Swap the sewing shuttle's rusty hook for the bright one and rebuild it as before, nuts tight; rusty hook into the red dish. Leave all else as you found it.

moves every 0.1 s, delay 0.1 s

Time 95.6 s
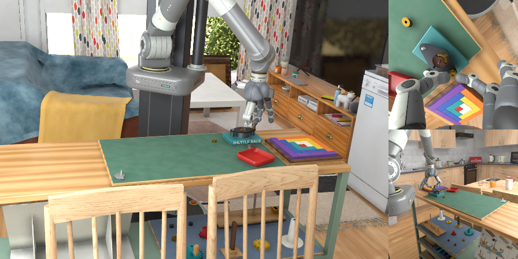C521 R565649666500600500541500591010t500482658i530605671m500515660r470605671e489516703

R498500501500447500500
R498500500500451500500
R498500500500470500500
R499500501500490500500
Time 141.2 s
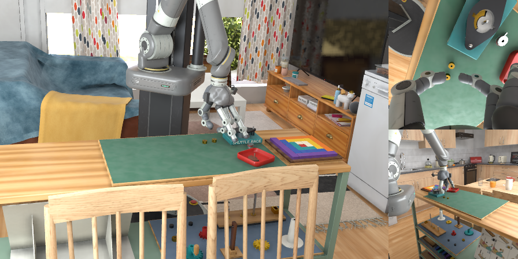C521 R528651653500600500568500427025t500473657i530624657m500521660r470625657e490510715

R482508496500493500500t500500501m500501501
R492505498500496500500t500503499i500499501m500494498r500499501
R497503500t500501501i500502499m500500501r500501499
R499502501t500503499i500499502m500495498r500500499
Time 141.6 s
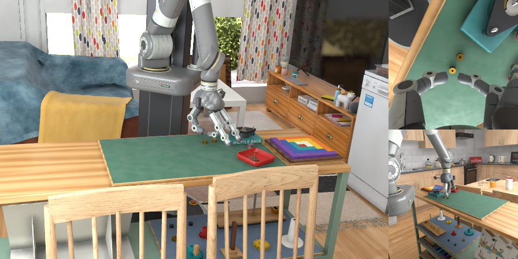C521 R520655650501600499578499437017t500477657i530624657m500517658r470623658e486510711

Rt500500501i500501499m500503502r500502498
Rr500503497
hold
hold
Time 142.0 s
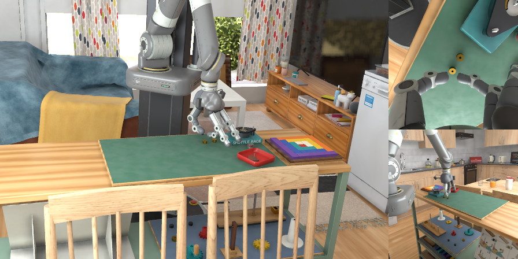C521 R520656650500600499577499437017t500478658i530624657m500518660r470622660e487511711

R498503500
R498507500
R498509500
R498509501
